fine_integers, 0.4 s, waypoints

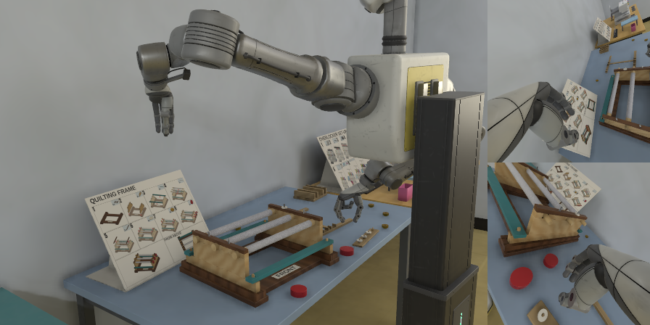R 357 -276 106, 0 1 -100, 87 49 0, 29, tips 15 28 134, 26 74 135, 7 73 135, -11 43 71. L 534 428 530, 0 0 -100, -76 65 0, 28, tips 15 -28 134, 25 -73 135, 7 -73 135, -11 -73 131. Base. Camera -598 1245 739, 69 -69 -22, -71 -70 -3
35722,-27550,10562,-15779,-27091,-54,2929,1488,2804,13391,2589,7360,13548,664,7346,13510,-1095,4312,7111,53352,42819,53028,13231,-28481,21,2842,1494,-2841,13391,2516,-7304,13537,668,-7303,13538,-1133,-7338,13136,0,0,0

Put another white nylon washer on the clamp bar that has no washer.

32127,-29815,5439,-15795,-27089,2,2969,1523,2807,13395,2587,7363,13546,666,7343,13514,-1100,4355,7061,53369,42837,53019,13235,-28484,0,2847,1453,-2771,13456,2518,-7299,13539,666,-7295,13539,-1130,-7376,13131,-11,9,0
